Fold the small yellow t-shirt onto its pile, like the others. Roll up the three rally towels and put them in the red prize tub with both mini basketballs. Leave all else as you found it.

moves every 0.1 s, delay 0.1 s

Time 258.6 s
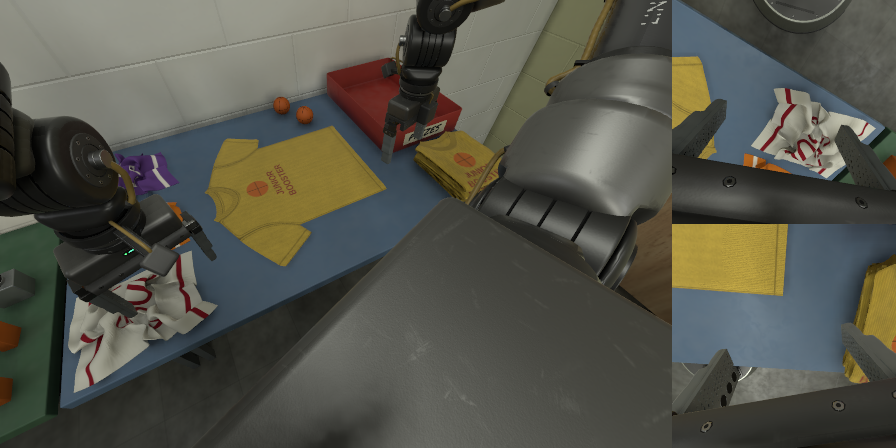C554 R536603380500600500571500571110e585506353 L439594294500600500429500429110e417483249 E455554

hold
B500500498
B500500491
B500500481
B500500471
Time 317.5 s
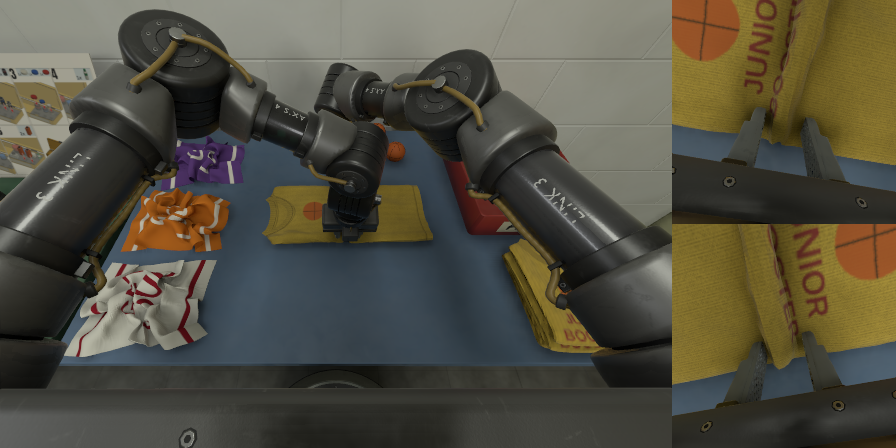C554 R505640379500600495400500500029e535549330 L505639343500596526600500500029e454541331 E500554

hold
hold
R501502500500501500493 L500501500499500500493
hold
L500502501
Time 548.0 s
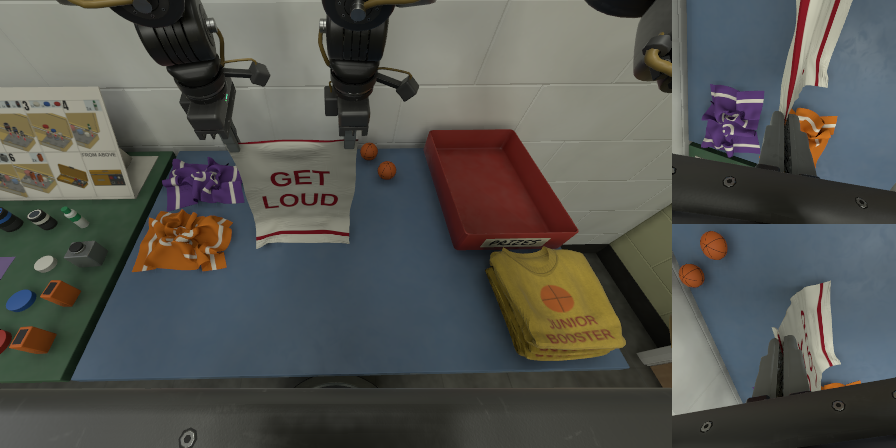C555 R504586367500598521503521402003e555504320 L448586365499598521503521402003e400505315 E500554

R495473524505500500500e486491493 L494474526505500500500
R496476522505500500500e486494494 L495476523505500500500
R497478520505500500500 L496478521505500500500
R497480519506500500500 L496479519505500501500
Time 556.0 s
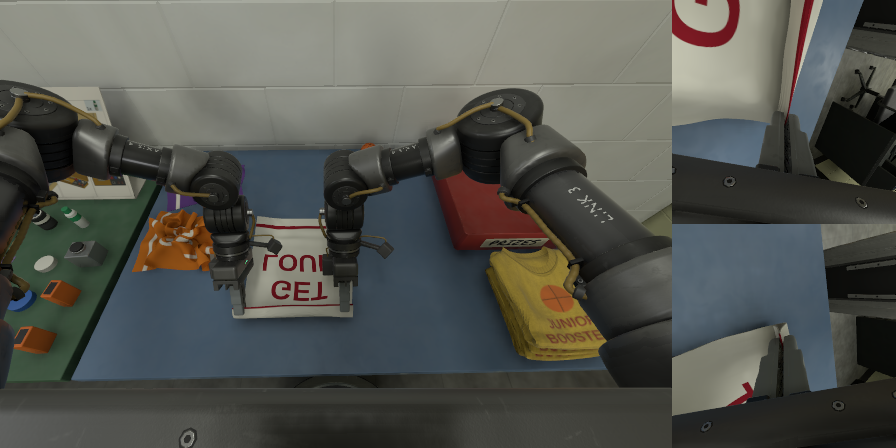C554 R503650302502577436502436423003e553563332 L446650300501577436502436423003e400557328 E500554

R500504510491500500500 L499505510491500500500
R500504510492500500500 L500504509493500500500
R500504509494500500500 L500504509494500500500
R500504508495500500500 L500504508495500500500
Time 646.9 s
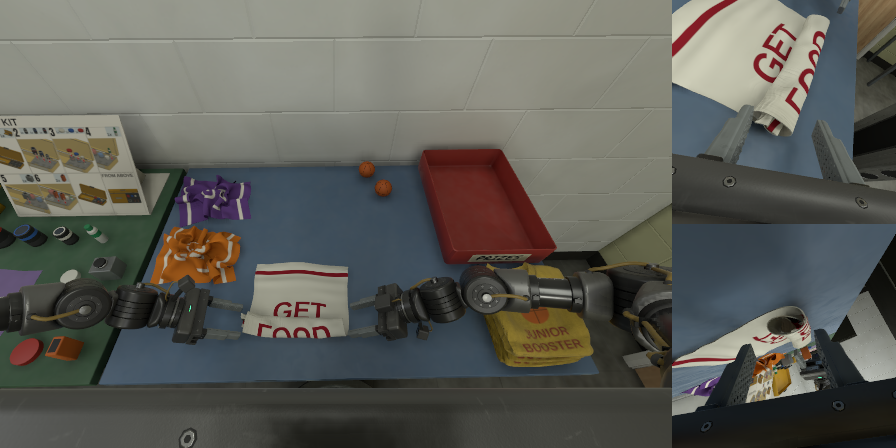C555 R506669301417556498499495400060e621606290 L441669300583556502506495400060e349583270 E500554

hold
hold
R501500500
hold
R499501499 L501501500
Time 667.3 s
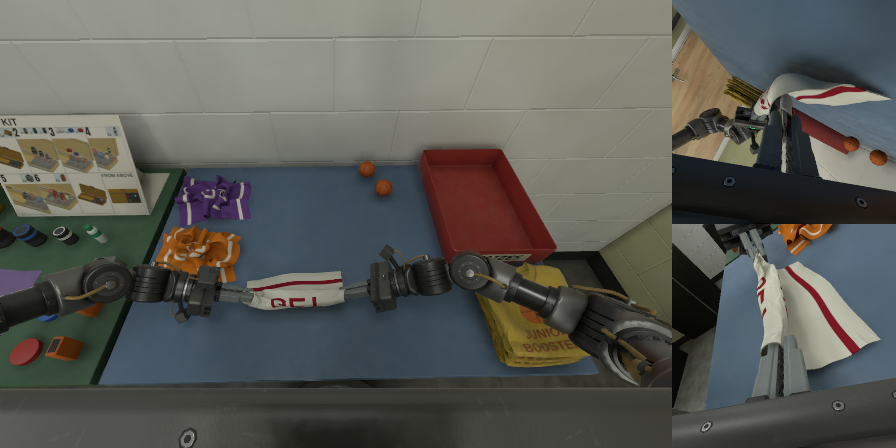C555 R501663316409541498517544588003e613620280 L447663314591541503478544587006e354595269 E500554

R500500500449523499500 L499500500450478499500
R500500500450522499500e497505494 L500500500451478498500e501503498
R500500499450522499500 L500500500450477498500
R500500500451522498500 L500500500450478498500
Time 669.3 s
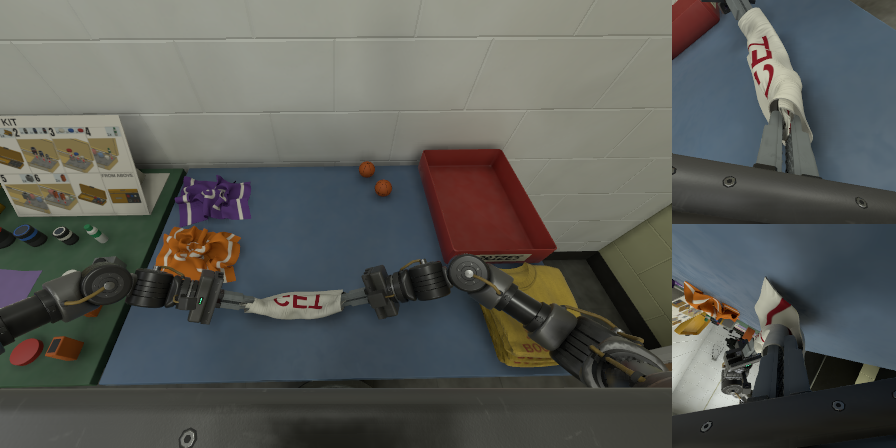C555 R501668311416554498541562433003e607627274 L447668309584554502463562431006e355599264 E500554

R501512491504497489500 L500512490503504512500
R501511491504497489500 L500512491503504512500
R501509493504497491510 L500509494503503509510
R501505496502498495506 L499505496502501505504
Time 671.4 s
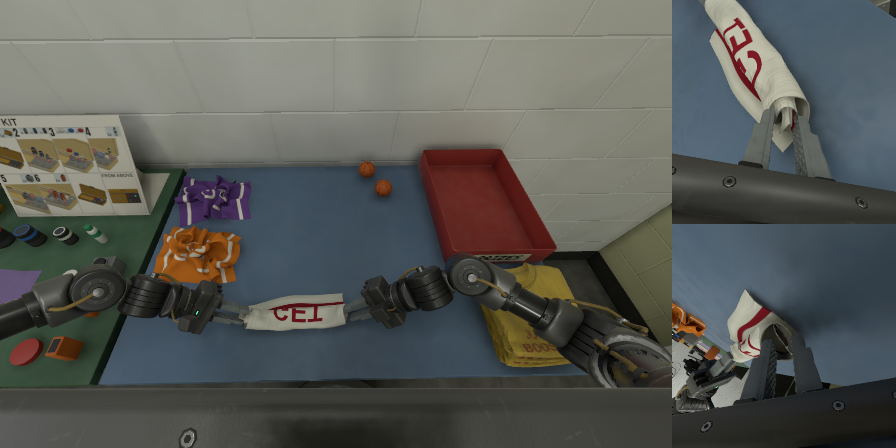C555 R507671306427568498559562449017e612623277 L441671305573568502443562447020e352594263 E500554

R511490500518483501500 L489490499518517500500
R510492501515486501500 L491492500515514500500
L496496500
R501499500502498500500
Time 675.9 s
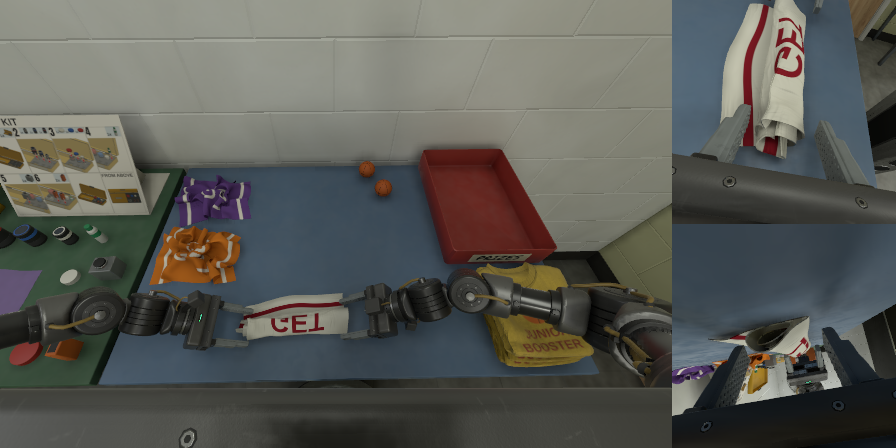C555 R501674303417556498502500400074e615616284 L447674298583556502503500400066e352594265 E500554

R498505500 L501505500
L501503500
hold
hold
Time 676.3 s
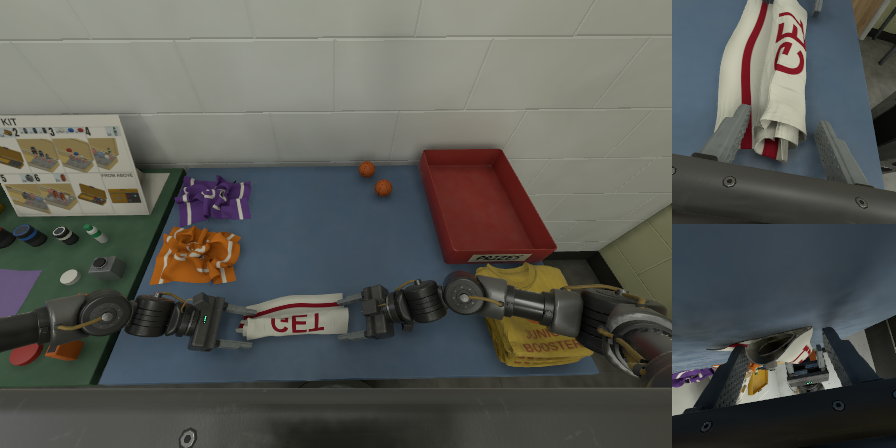C555 R500675303417556498502500400074e614617284 L448676298583556502503500400066e353595266 E500554

R500500500500500500481 L499500500500500500484
hold
hold
hold
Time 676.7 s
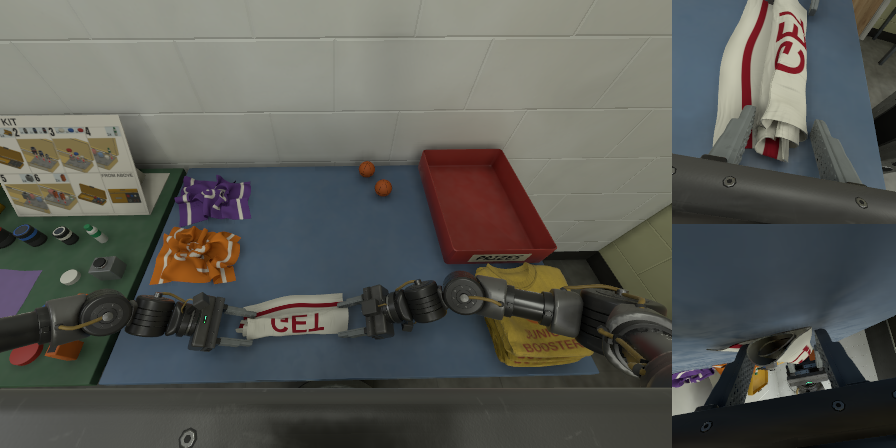C555 R500675303417556498502500400055e614617284 L447676298583556502503500400050e353595265 E500554

hold
hold
R500500500500500500490 L501500500500500500490
R500500500500500500490 L500500500500500500490
R500500500500500500491 L500500500500500500493
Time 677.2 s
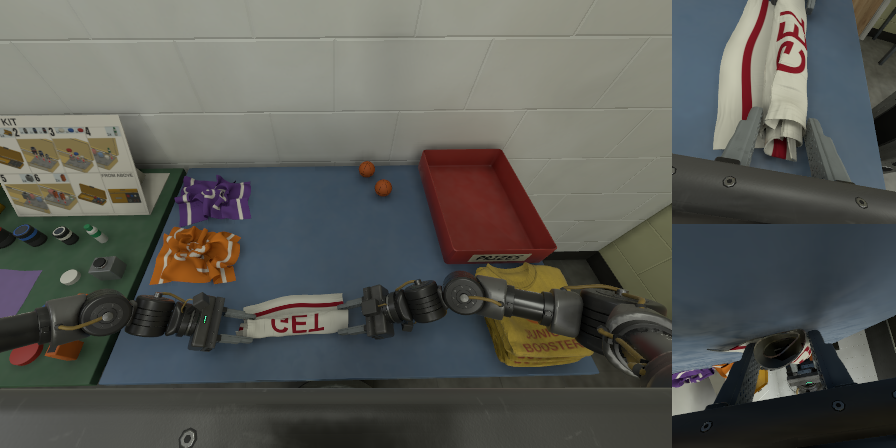C555 R500676303417556498502500400045e614617284 L448676298583556502503500400040e353595266 E500554

hold
hold
hold
R500500500500500500490 L500499500500500500490
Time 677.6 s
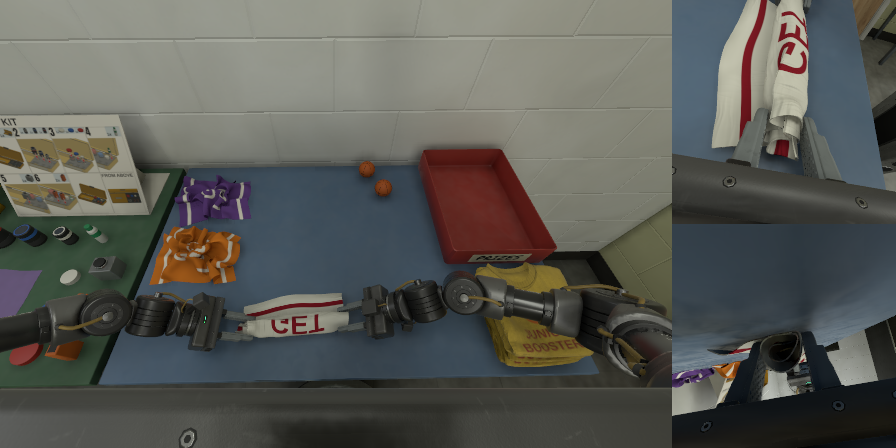C555 R500675303417556498502500400036e614617284 L447676298583556502503500400033e353595266 E500554

R500500500500500500490 L500499500500500500490
R501500500500500500492 L500500500500500500493
hold
hold
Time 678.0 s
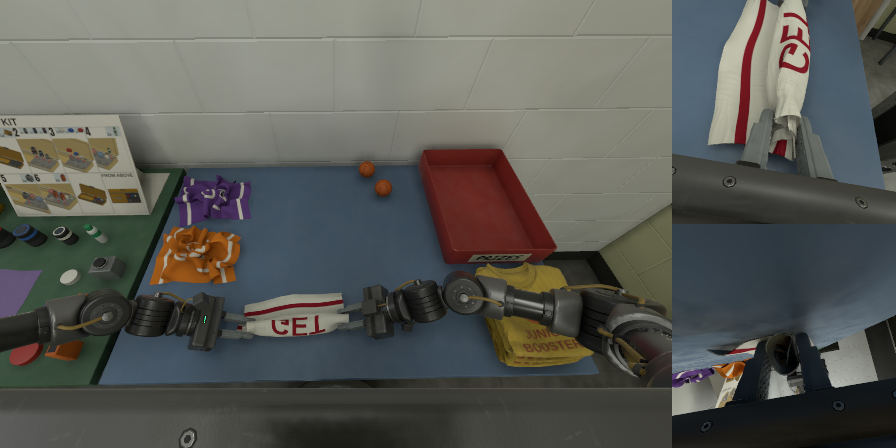C555 R500676303417556498502500400026e614617284 L447676298583556502503500400022e353595266 E500554

hold
R500500500500500500491 L500500500500500500492
R500500500500500500491 L500500500500500500492
R500500500500500500495 L500500500500500500493
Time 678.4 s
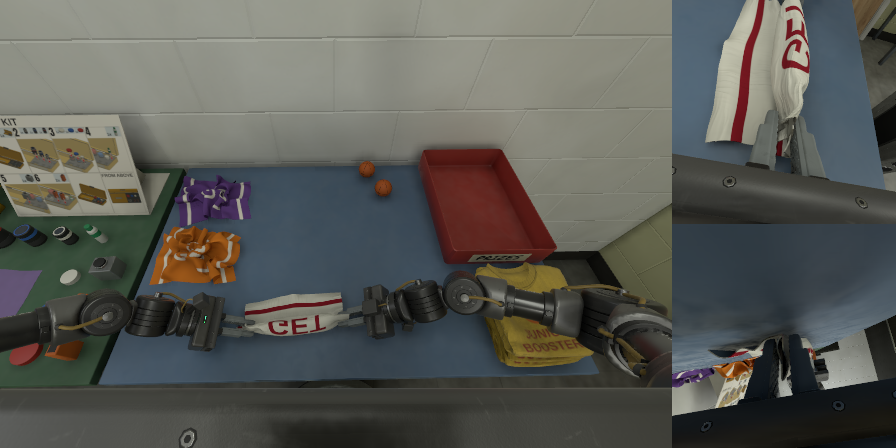C555 R500675303417556498502500400009e614617284 L447676298583556502502500400013e353595266 E500554

R499500500500500500495 L500500500500500500493
hold
hold
hold
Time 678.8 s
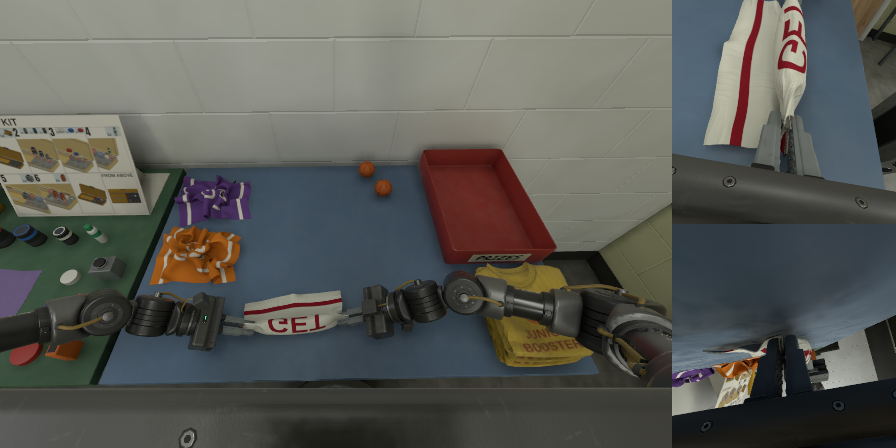C555 R500675303417556498502500400005e614617284 L448675298583556502503500400008e353595266 E500554

hold
R501491502497501503500 L499492503498498497500e498494502
R501482504495503506500 L499483507496497494500e496492501
R501477506493504508500 L499477510494496491500
R501478506491505509500 L500477510491496491500
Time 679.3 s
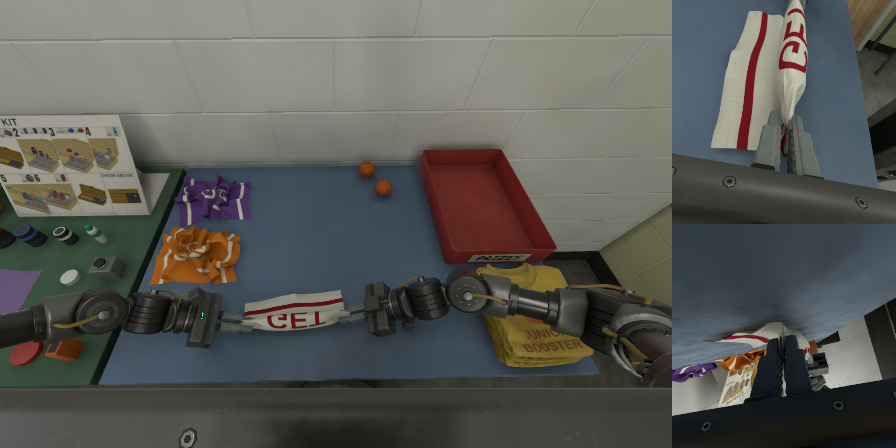C555 R500670304414550498499495400005e616616283 L447670300587550502506495400008e352592266 E500554

R501480507480510509500 L499479510481490491500
R501484506467516507500 L498484510468484492500
R500491505455521503500 L498491507456478494500
R500496503449523500500 L499497505449476496500
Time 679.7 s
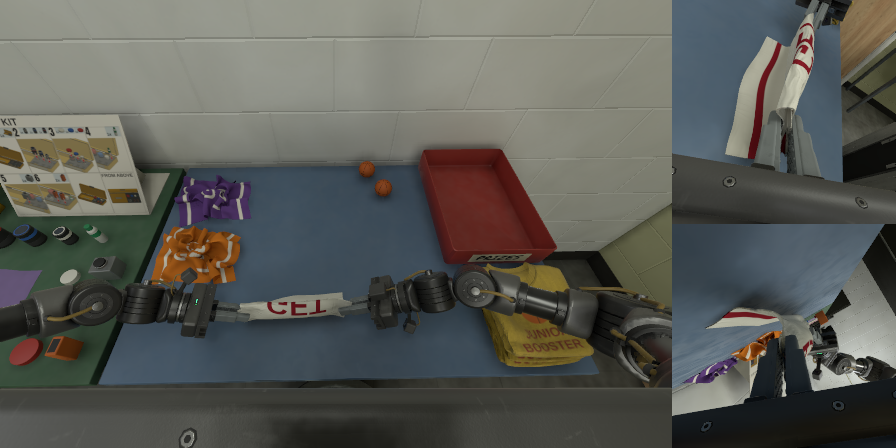C555 R501664307409541498482455412005e617616281 L447663304591541502522456413008e351592265 E500554

R500499502447524499500 L500500503446476498500
R501500502446525498500 L500500504446476498500
R501500502446525498500 L499500503446476499500
R501500503445525498500 L499500503445475499500
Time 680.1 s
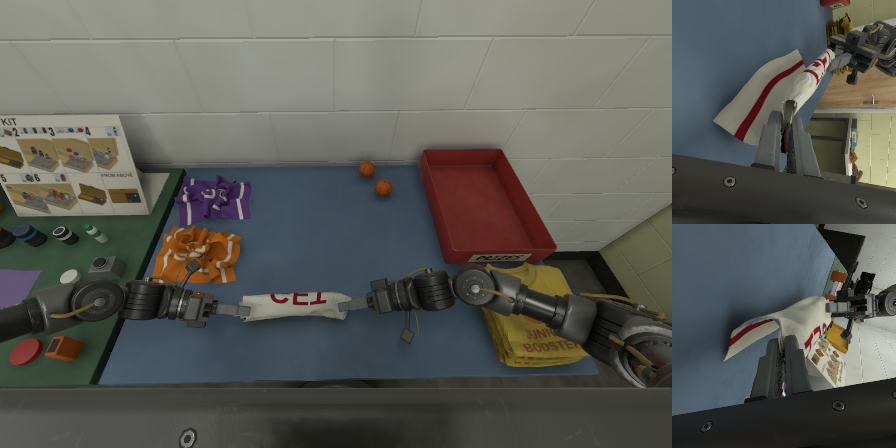C555 R500663308409541498461411475005e616619278 L447663305591540502540411476008e352594264 E500554

R502500503445525498500 L498500503445475499500
R502500503445524498500 L498500503445475499500
R502500502446524498500 L498500503445475499500e501501499
R502500502445525498500 L498500503445475499500
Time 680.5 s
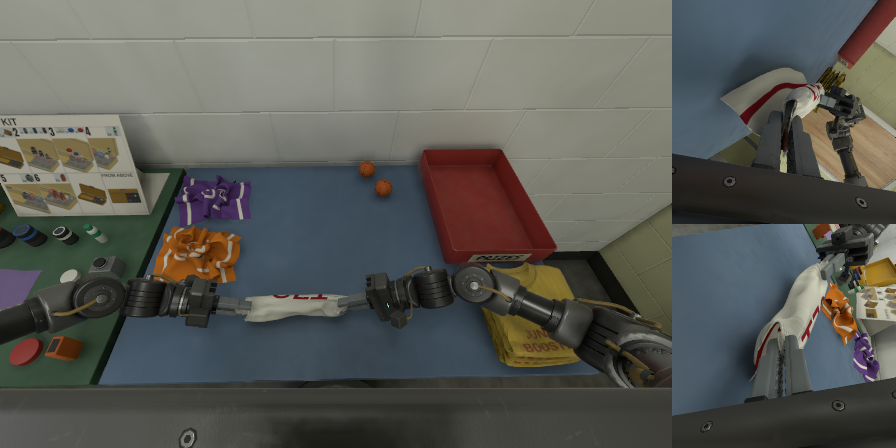C555 R500663308408540497465423554005e614622276 L447663307591540502533423556008e353596263 E500554

R503501502445525497500 L498500504445475499500
R503501503448523497500 L497500503449477499500
R502501502466515498500 L497500502465485500500
R502500501486507498500
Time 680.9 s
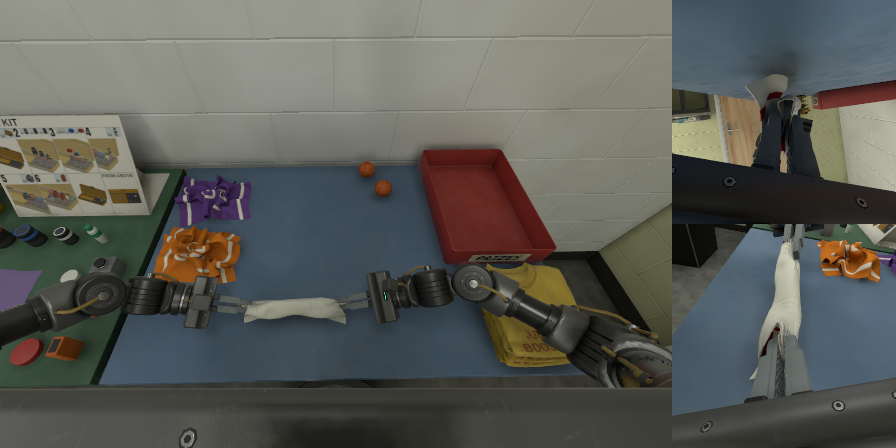C555 R500663309408540497487476596005e612625273 L447663308592540502509475597007e353598262 E500554

hold
hold
hold
hold
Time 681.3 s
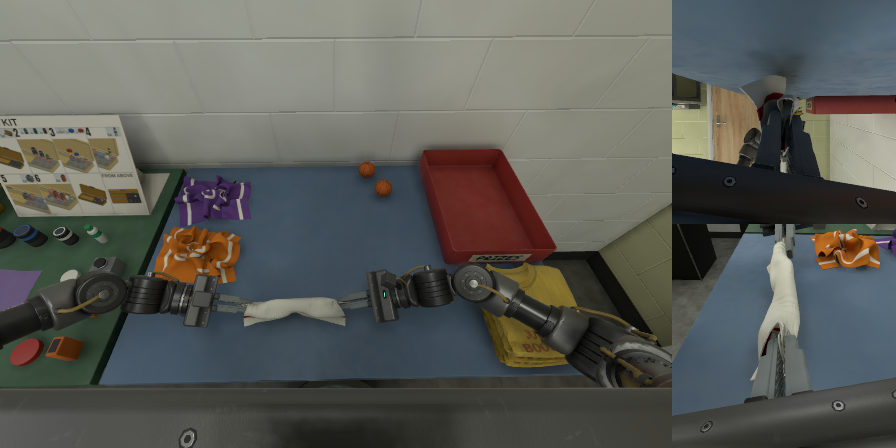C555 R500663309408540498488478597005e612625273 L447663308591540502508478597007e354598263 E500554

hold
R503501501481508499500 L498500500481491500500
R503501501461517498500 L498500500461482500500
R502500500450522498500 L498499500450477499500
R502500500450522497500 L498499500450477499500
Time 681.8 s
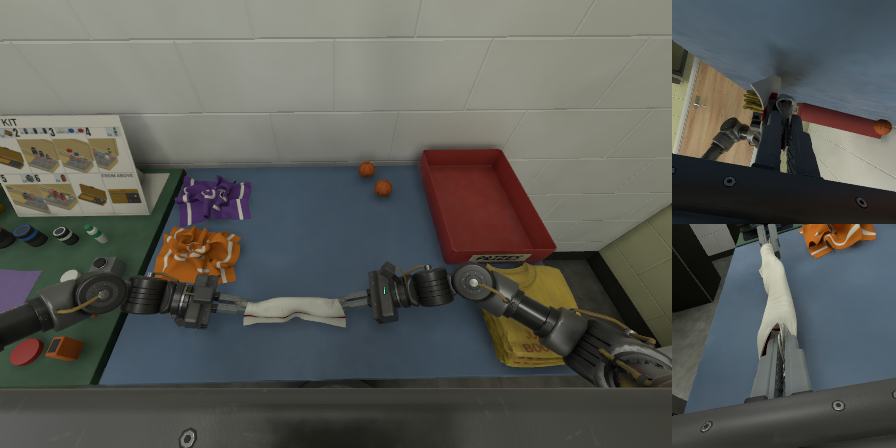C555 R500663309408540498506520598005e611626271 L447663308592540502489520597007e354599261 E500554

R502500500450522498500 L498500500450478499500
R502501500450522498490e497504496 L499501500450478499500
R501500500450522498500 L499500500450478499500
R501500500451522498500 L499500500450478499500e500502498
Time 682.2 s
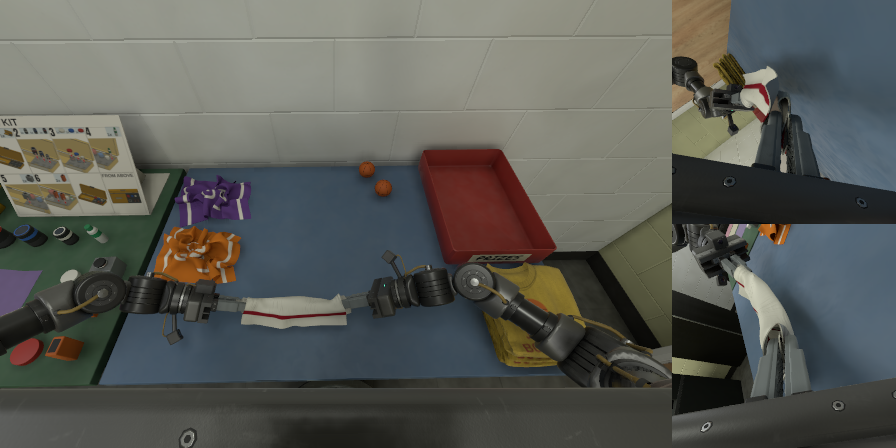C555 R501663309408540498532576557005e609628269 L447663308591540502465576555007e355601259 E500554

R501500500450522498500 L499500500450478499500
R501500500450522498500 L499500500450478499500
R500500500451522498500 L500500500451478499500
R500501499450522498500 L500500500450478499500
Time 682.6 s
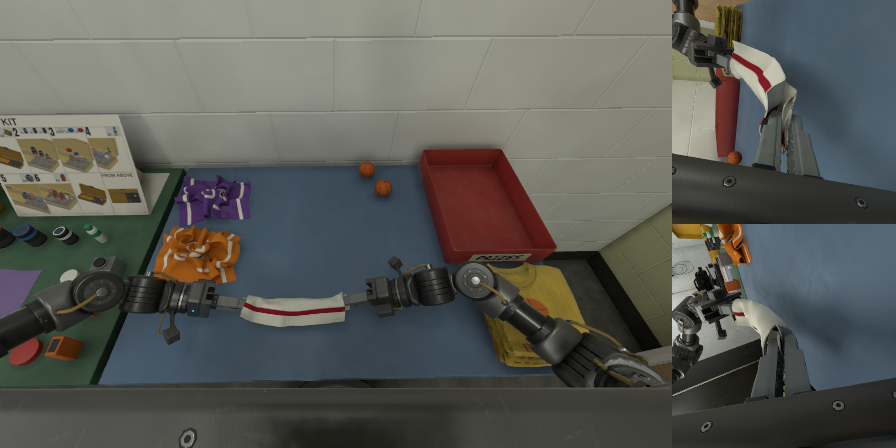C555 R501663309409541498541590485004e607631267 L447663308591541502460590483007e355602258 E500554

R500500499450522499500 L500500500450477499500
R501500500453521499500 L500500500453479499500
R501500500469514499500 L500500499470486499500
hold
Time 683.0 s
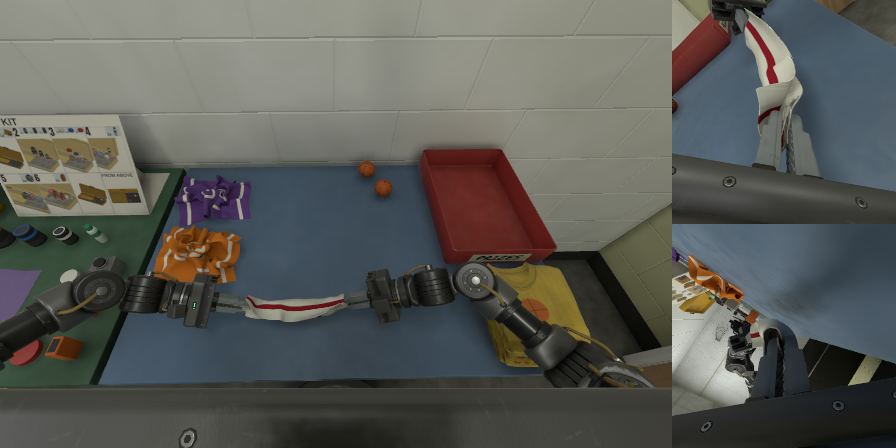C555 R501663309409541498530563428004e604633264 L447663308591541502474563427007e356605257 E500554

L499500500498499500500
L499500501500500500500
hold
hold
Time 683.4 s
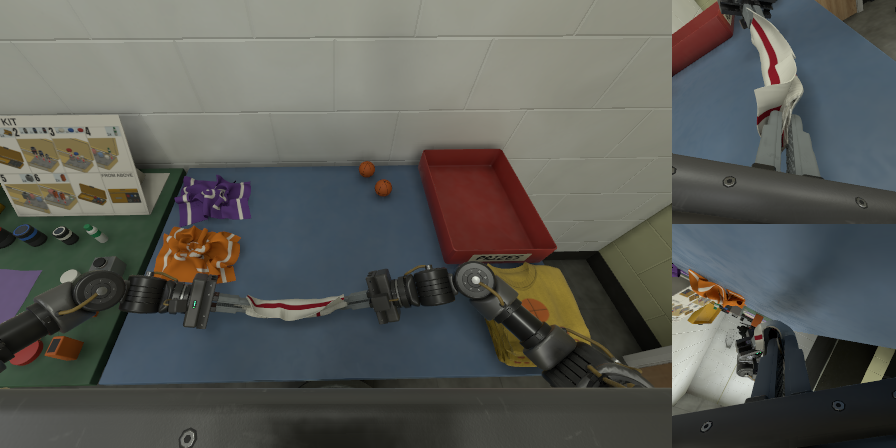C555 R501663309409541498529561426004e604633264 L447663308591541502475561425007e356605256 E500554

hold
R500502500520490498500 L500502499520510503500
R500504500541481496500 L500504499540519507500
R501505501552475495500 L499505500551525508500
R501505500552473495500 L499505501552527508500
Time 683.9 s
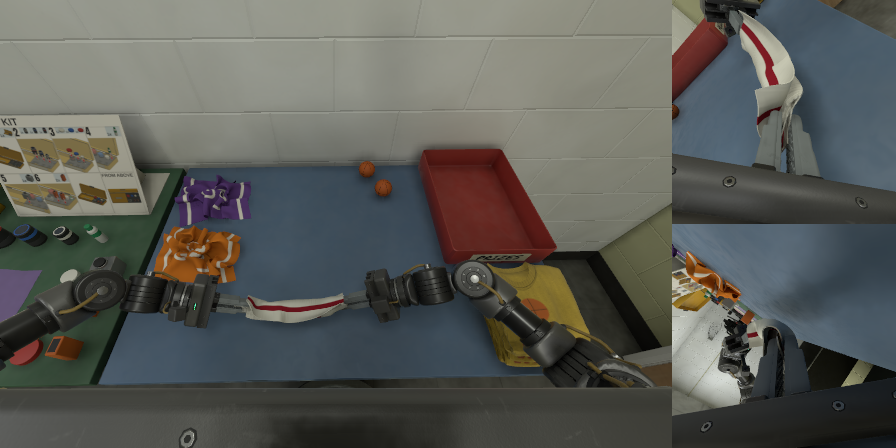C555 R500664309410545498541581458004e605631267 L447664308589545502461580455007e356603258 E500554

R501505500552471495500 L500504501552529508500e497490510
R500505499549471494500 L500504499549529509500
R501507497538476493500 L499507497538524510500
R501510494526483491500 L499511494525517510500
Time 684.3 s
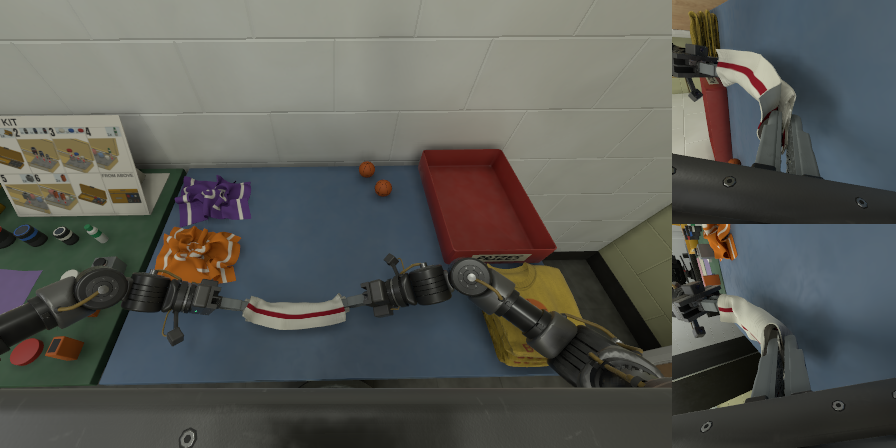C555 R500667309415553498549580534004e607629272 L447667308585553502449580532007e355600261 E500554

R502512492518487490500 L499512493517513510500
R502512492516488490500 L499512492515512511500
R502510493512491491500 L499510492511509510500
R502509492507495492500 L498508492507505509500
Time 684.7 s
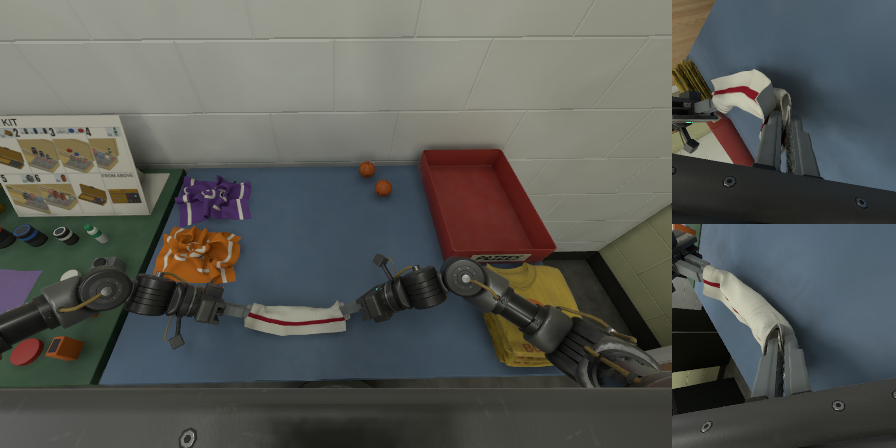C555 R500671306422563498549562562004e606628274 L447671305577563502448562559007e355601262 E500554

R503507492504497492500 L498507492504503507500
R503507492503497493500 L497506493503503507500
R503505495502497495500 L498504495
hold
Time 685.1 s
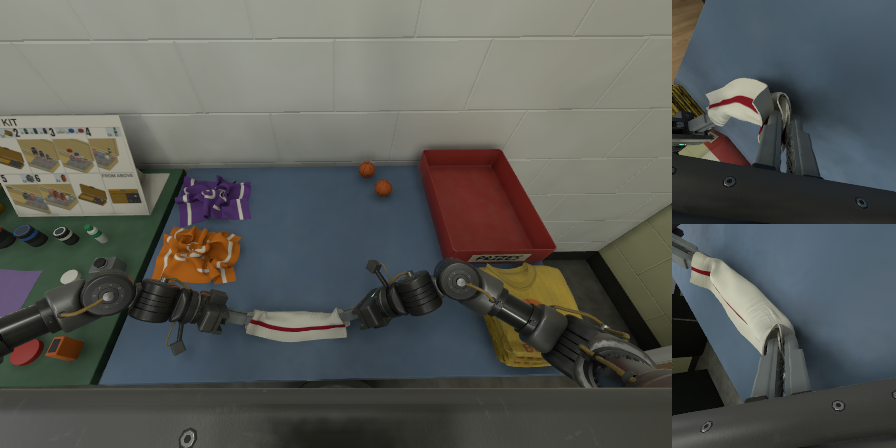C554 R500673304428569499550554568004e604628275 L447674302572570502447553566007e355601262 E500554

hold
hold
R503501499500500498510 L497501499500500502503
R503501499500500498505 L497500499
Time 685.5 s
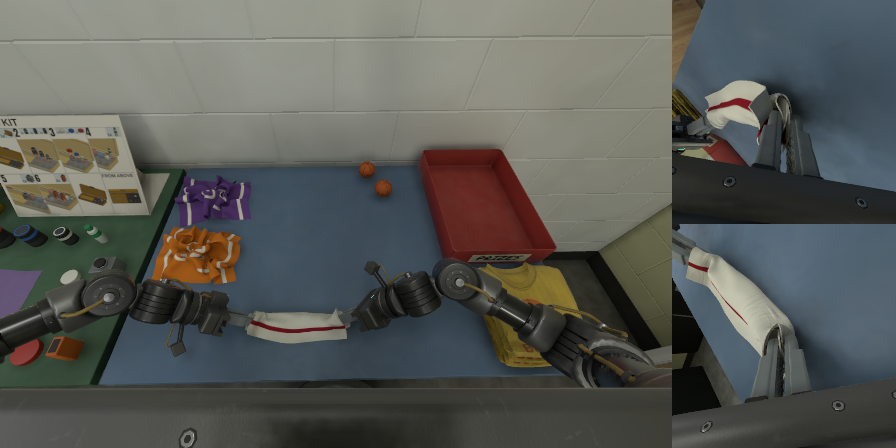C555 R500674304428569498550553569004e604628275 L448674302572570502446553566007e355601262 E500554

hold
R500500500
hold
hold
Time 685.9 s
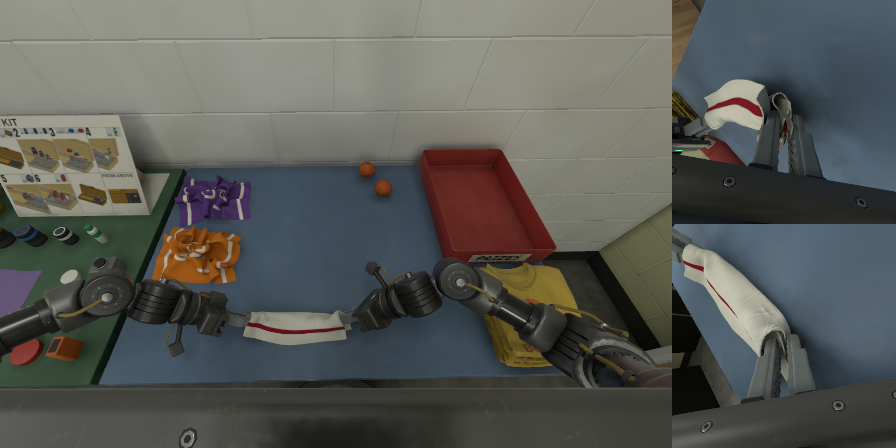C555 R501674303429571498550552569009e604628276 L447674302570571502446552566010e355600262 E500554

R500500500499501500509 L501500500499500500510
R500499500 L501499500
R501499500500500500500 L500499500
R502499500 L498499500
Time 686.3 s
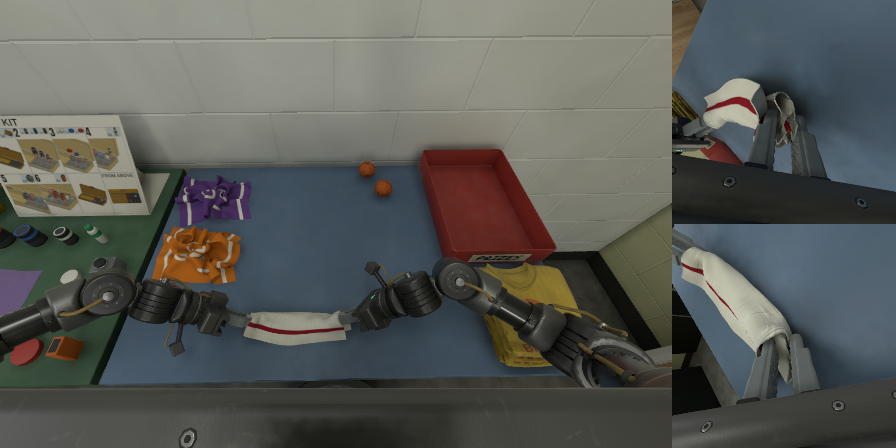C555 R501674303429571498551553568018e604628276 L447674302570571501446552566020e355601262 E500554

R505499500501499500500 L495498500501500500500
R509496500502498500500 L491496500502502500500
R511494500503497500500 L489494499503503500500
R512493500503496500500 L488494500504504500500
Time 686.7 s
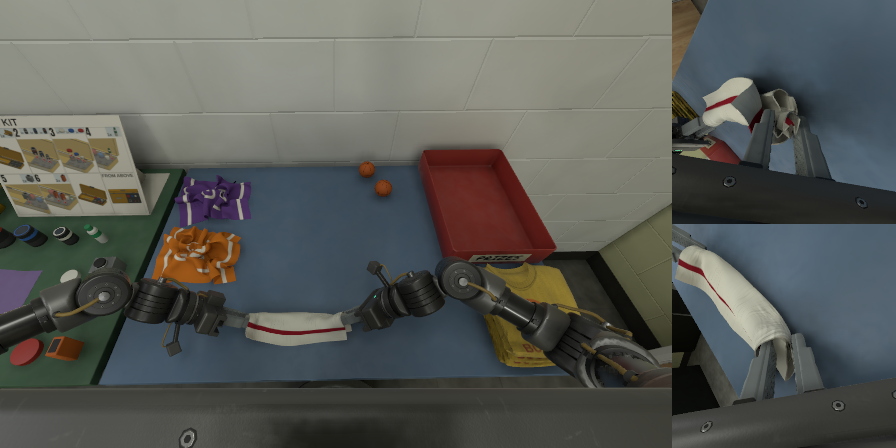C555 R503673303429571498550551570018e607627276 L444673302570571502447551567020e353598262 E500554

R512493500506493500500 L488493500507506500500
R512492500512488501500 L489492500512512500500
R511491500516484501500 L489490499516516500500
R511490500518483501500 L489490499517518500500
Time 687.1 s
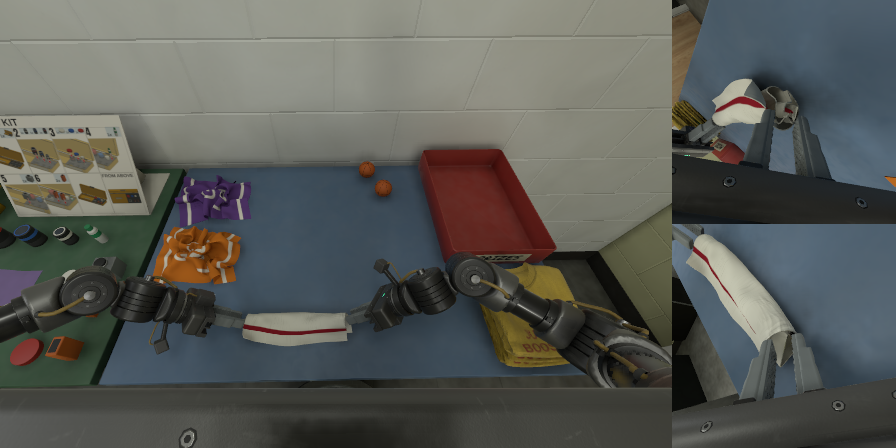C555 R508670303429571498540542581018e612623276 L440670302570571502456542579020e351594260 E500554

R509492500514486500500 L491492500514514500500
hold
R501499500502498500500 L499499500502502500500
hold
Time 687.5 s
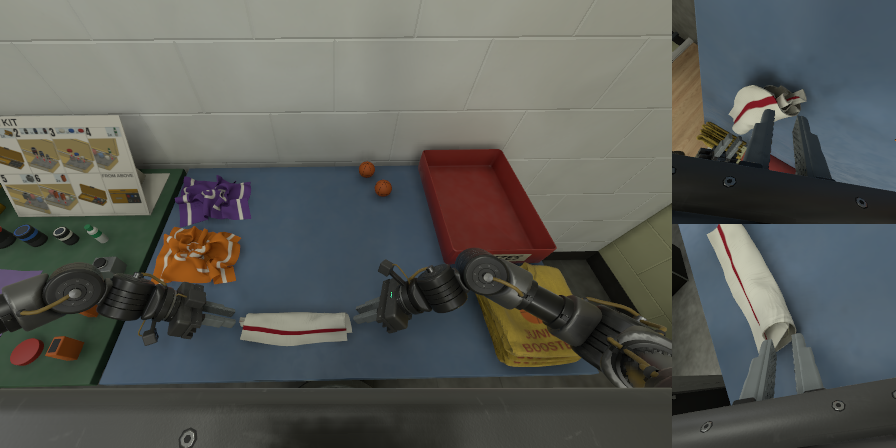C555 R511667304429571498526529592018e614621277 L437667302571571502469529591020e349591259 E500554

hold
R498495500501499498505 L499495502505505504503
R496491499502497496509 L497491506510510507505
R495489499503496495500 L496489509512514508500
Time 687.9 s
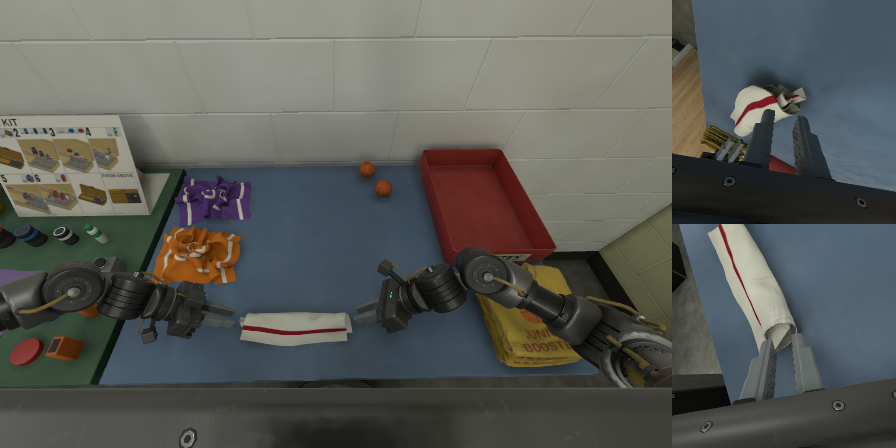C554 R510665303431572498525526593026e613621279 L436665303568574502474521594025e349590261 E500554

R494490499504496496506 L496490509512515508500
R493490499504496496500 L496491509511515508500
R493492499503496495504 L496492509511514509505
R492493499503496494500 L496493510511515509500
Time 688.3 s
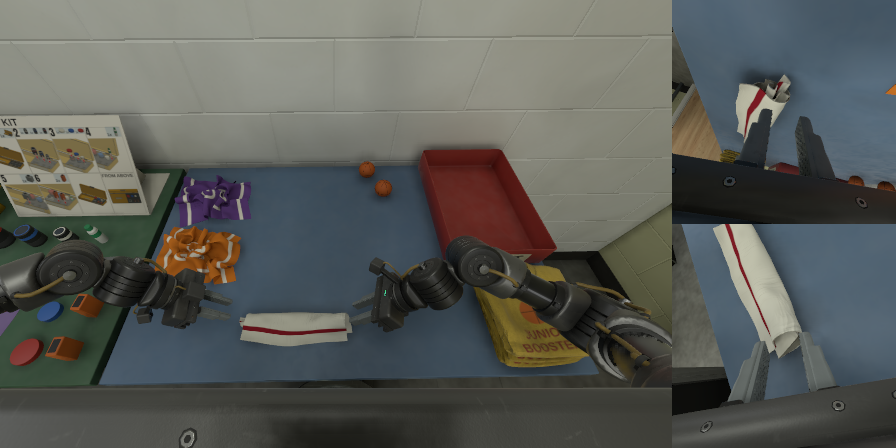C554 R508661303436577498522520596036e609620286 L435662306559581501493504600030e350588266 E500554

R492497499503497494503 L495496510510515509500
R491498498503496495500e484494521 L495498510510516509500
R490499499503496495503e484492523 L495500510509516509503
R489499499503496495500e482490525 L495500510509517509500
